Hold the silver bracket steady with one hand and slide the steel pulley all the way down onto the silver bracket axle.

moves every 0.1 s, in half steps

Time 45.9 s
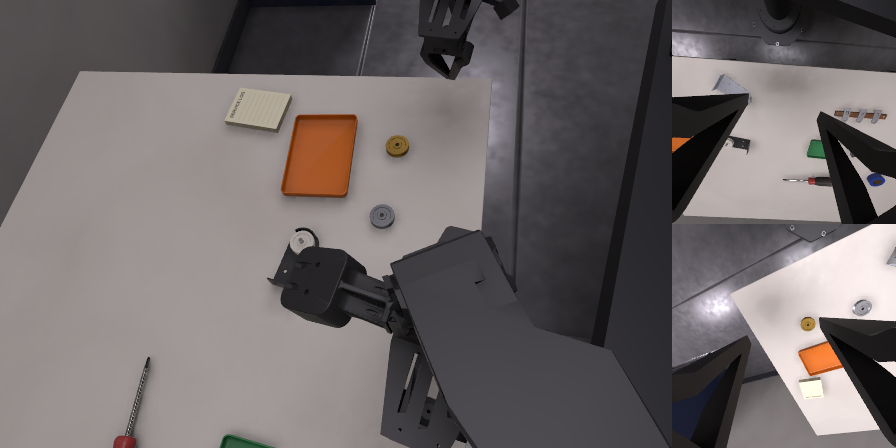C563 R518618359501600500464500407066 L507612267500600499464499407066

R497482499500500504464 L501482502505500502491
R504484490504504514500 L485490515509508505500
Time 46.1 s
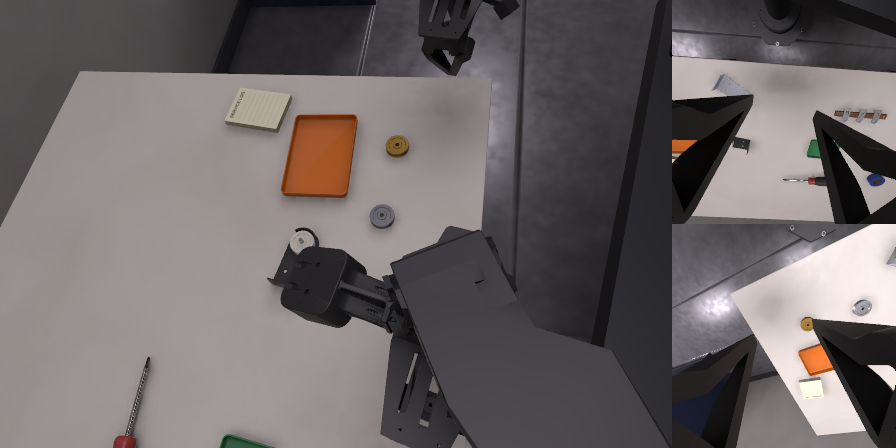C563 R518618359501600500464501407039 L507612267500600499464499407057

R513488475509510527500 L462500538515518509500
R527502445517518545500 L434516569521536515500
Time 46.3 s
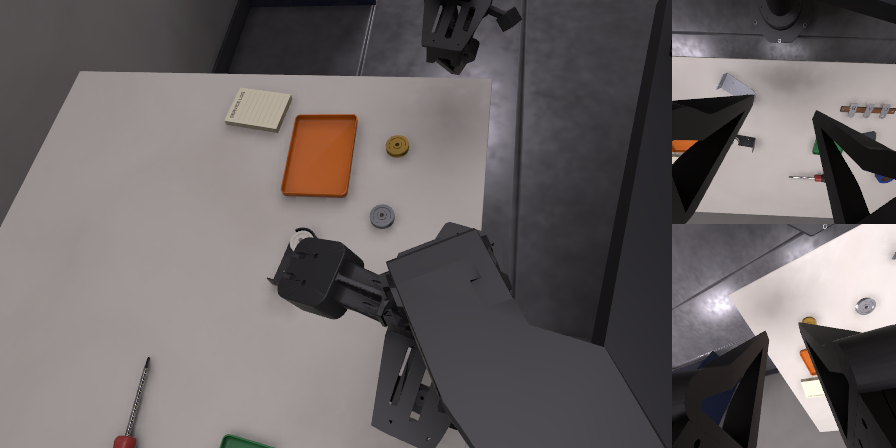C563 R518621358497600504460502408030 L505613269498600502458501409057

R538512416527524563500 L412532600528552519500
R541532391535526568500 L406544622534562523500
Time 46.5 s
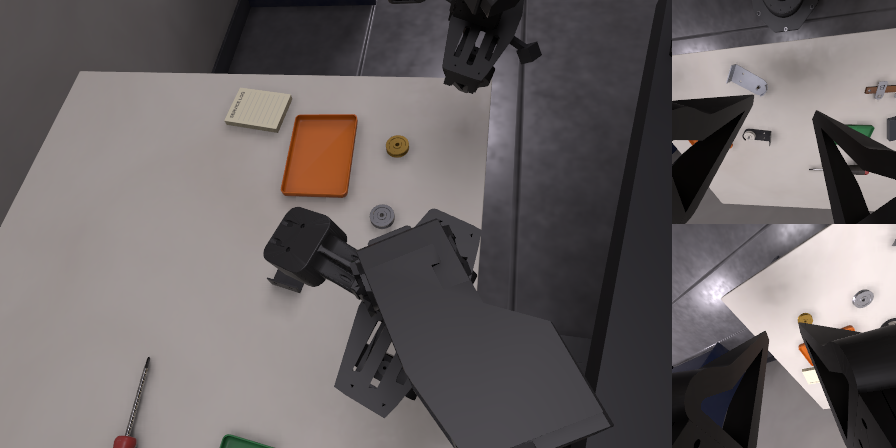C563 R521624352483598514451504413030 L498616276494599509444504417057

R536550374539526566500 L411550640536568524500
R515548361540522563500 L428552652539570525500
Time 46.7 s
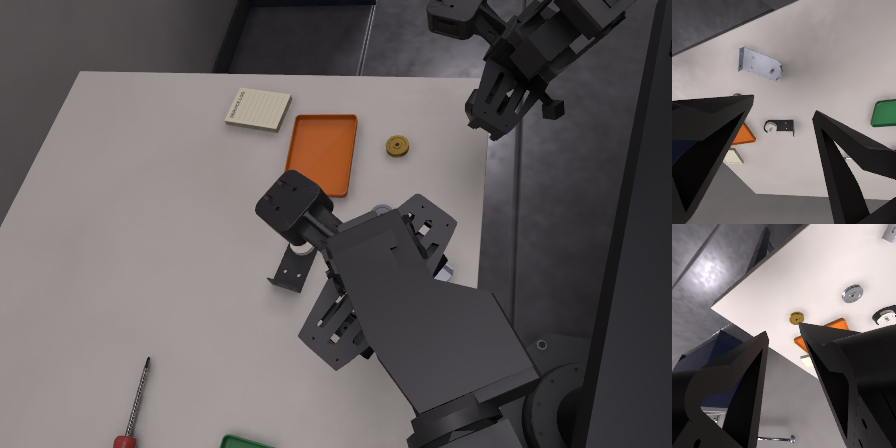C563 R524628342468591526442503419030 L492622287491598519429507430057

R492544353538522560500 L447552662539572525500
R474542350537520556500 L470552665540572527500
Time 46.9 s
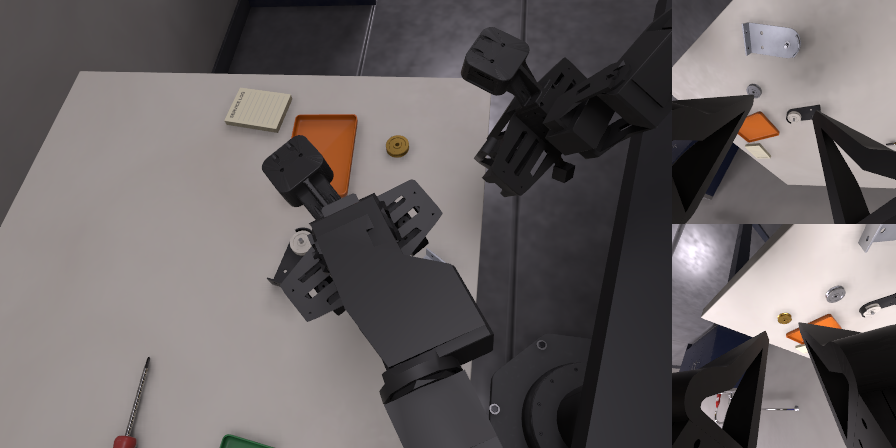C563 R524633331458582538436502423030 L488627299490595530416508447057

R456534349533520553500 L488554666540572527500
R447536355529520548500 L504562659539572525500
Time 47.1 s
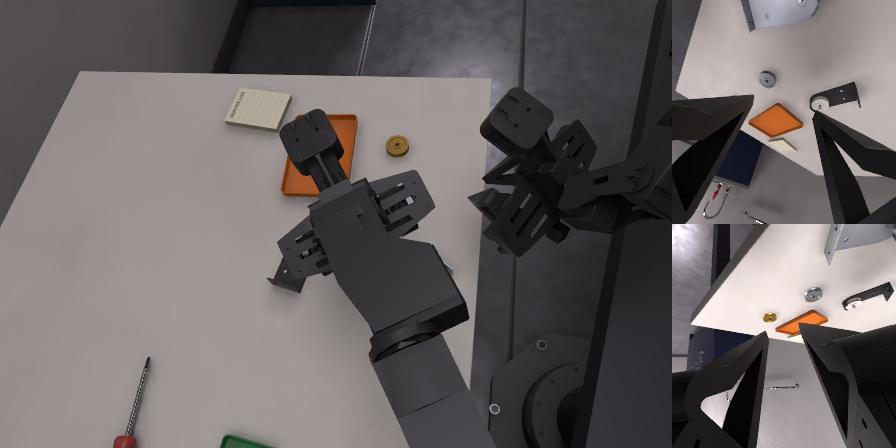C563 R521636320449572548431500427030 L486632311491591541406506466057

R441542366526518541500 L518572649538570523500
R448546394520514533500 L519574616532560519500
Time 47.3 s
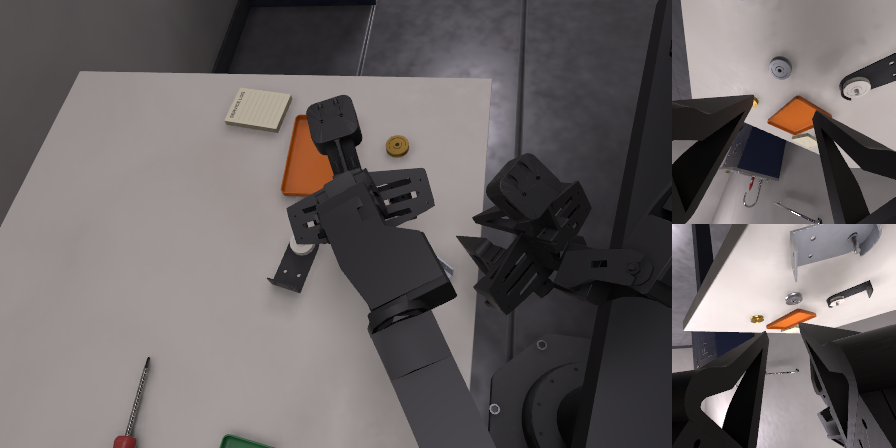C563 R516640310445563555428497431030 L488640322495587550401502486057

R461544428512510523500 L515570576526544515500
R478538457506506515500 L507554543517528510500
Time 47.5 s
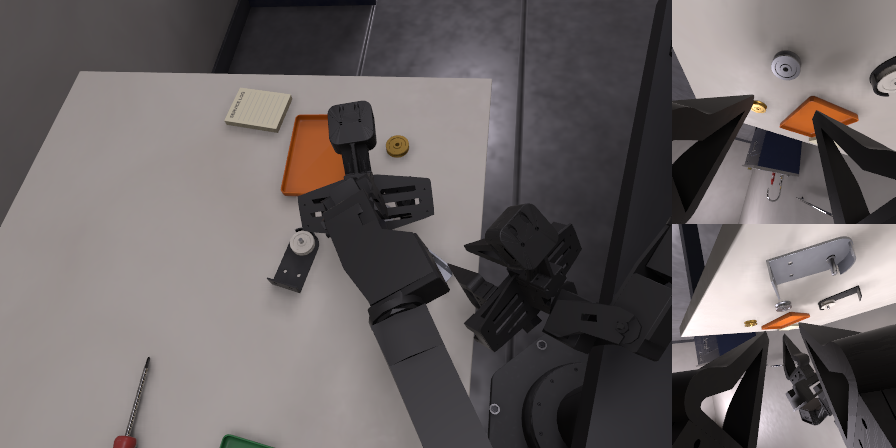C563 R514645305443558559426496433030 L489647327498584555400499498057

R489532479503502507500 L503534523
R495520489 L501518513
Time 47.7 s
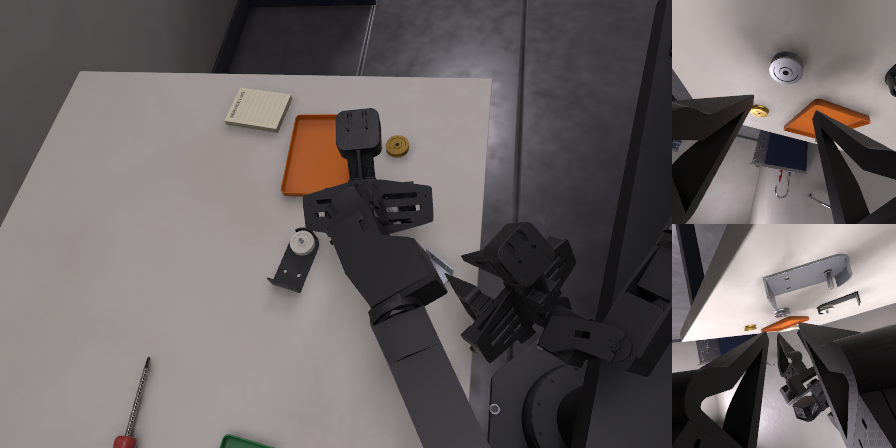C563 R513649304443557560426497433030 L489650329499582557400497502057

hold
hold
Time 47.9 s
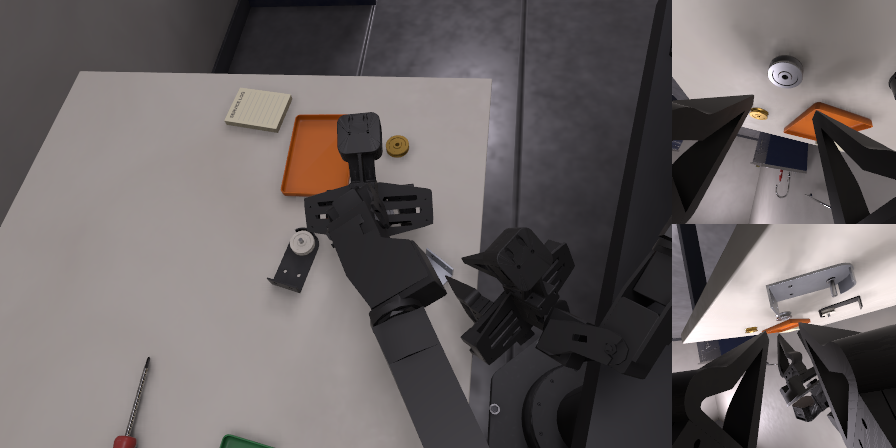C563 R513650304444556561426497433030 L489652329499582557400497502057

hold
R493490494 L502492504
R489504509499500503500 L506506504
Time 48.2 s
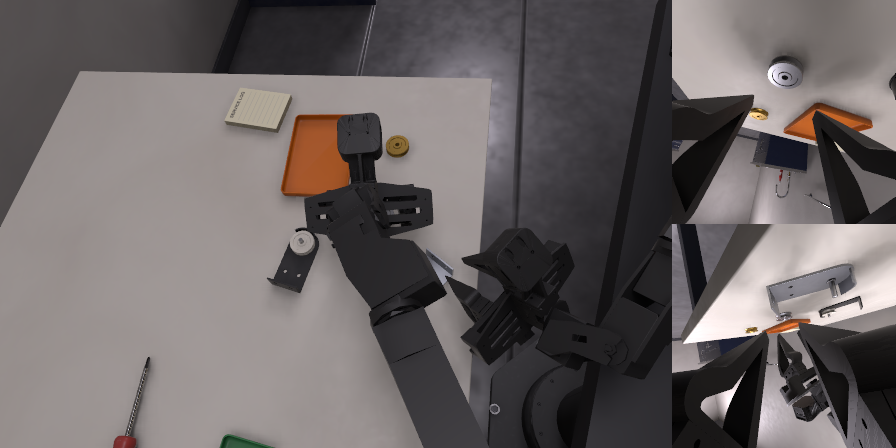C563 R513651304444556561426497433030 L489652329499582557400497502057

R483520527499500503490 L512524503503502501494
R481536536498502501500 L514536503
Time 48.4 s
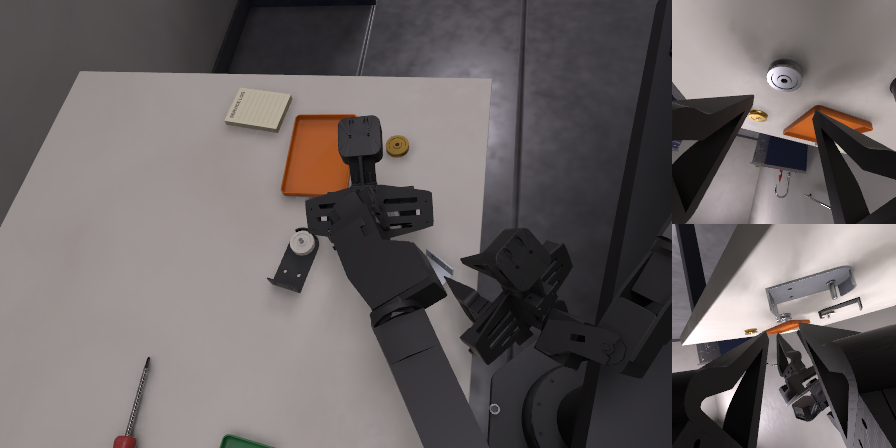C563 R513652304443556560426497433028 L489654329499582557400497502053

R482542534 L514540503
R485528517 L510530502
